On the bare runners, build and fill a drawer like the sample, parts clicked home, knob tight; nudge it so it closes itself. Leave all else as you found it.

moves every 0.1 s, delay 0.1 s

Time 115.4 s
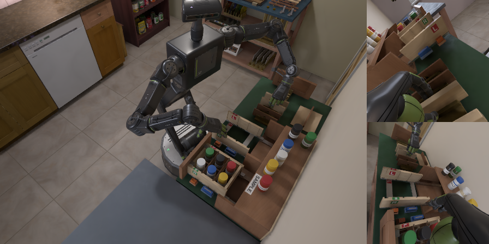C553 R530740413500600500597500522096t515488623i521606624m504606625r487607622l472604602e444730419 L636786502499600499560501580031t515476625i524431625m506430626r490460566l479461560e633710587

hold
Lt502481498i498508500m498509501
Lt504473495i498517494m498513497
Li498517494m499514496
Lt503483495i498517493m500515493
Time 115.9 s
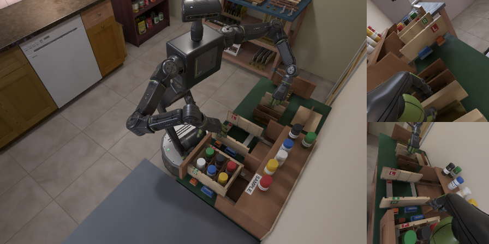C553 R530740413500600500597500522096t515488623i521606624m504606625r487607622l472604602e444730419 L636786502499600499560501580008t517461624i522439624m504438625r490460566l479461560e633710587

Lt504474490i498516493m501516493
Lt504471487i498516492m501516491
Lt504470487i499516492m501516491
hold
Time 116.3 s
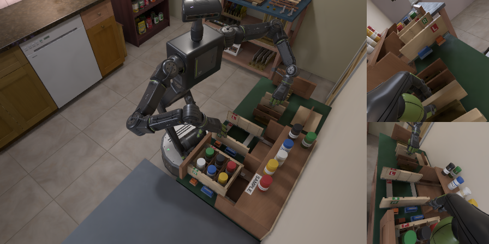C553 R530740413500600500597500522096t515488623i521606624m504606625r487607622l472604602e444730419 L636786503500600499560501580006t517462625i521441623m504441624r490460566l479461560e633710587

hold
hold
L499490500
L499481499
